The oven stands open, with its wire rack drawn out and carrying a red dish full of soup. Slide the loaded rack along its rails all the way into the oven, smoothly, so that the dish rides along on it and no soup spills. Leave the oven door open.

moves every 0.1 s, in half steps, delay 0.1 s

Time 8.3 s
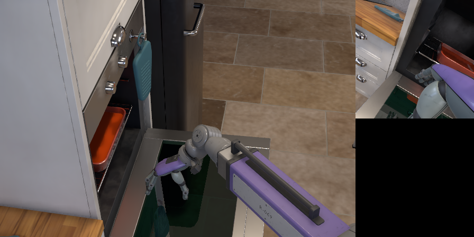C540 R482797515496598480402500519093t515490622i521603619m504605623r487605619l472602598e526747502

done
